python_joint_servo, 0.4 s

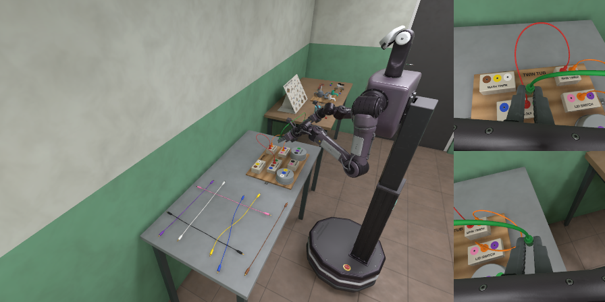R joints -3 28 -29 117 15 -61 26, 526 -161 240, 73 0 -68, 0 -100 0, 11. L joints -10 9 -18 117 21 -58 -1, 526 167 240, 73 0 -69, 0 -100 -1, 11. Torso joints 910. Base. Camera -174 1402 1095, 58 -60 -56, -74 -67 -4
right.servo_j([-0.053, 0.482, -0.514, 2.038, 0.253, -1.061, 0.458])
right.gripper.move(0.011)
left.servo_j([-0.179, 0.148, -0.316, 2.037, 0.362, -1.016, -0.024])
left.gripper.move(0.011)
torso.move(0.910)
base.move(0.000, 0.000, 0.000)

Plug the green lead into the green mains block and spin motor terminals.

right.servo_j([-0.022, 0.432, -0.502, 2.014, 0.193, -1.099, 0.452])
right.gripper.move(0.006)
left.servo_j([-0.153, 0.163, -0.361, 2.024, 0.434, -1.031, -0.033])
left.gripper.move(0.006)
